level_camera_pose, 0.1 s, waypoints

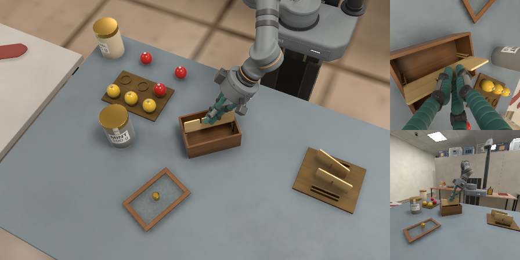R -4 1021 651, -53 84 -13, -58 -47 -67, 8. Base. Camera 1142, -4 86 51, 100 5 0
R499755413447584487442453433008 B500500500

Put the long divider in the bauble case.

R499756413447584486443453433000
